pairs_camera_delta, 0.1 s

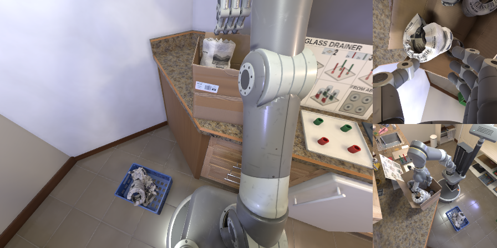R 124 -346 469, -2 48 88, 14 87 -47, 60, tips 0 -43 176, 30 41 178, 0 40 178, -30 41 178. Base. Camera 1460, 0 -59 -81

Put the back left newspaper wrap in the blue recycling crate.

position x=+6 y=+3 z=+7 rotation rx=+0.0 ry=+0.0 rz=-0.1 grip=+1 thumb thumb_x=+0 thumb_y=+0 thumb_z=+0 index index_x=+0 index_y=+0 index_z=+0 middle middle_x=+0 middle_y=+1 middle_z=+0 ring ring_x=+0 ring_y=+0 ring_z=+0 | base forward=+0 left=+0 turn_left=+0.0
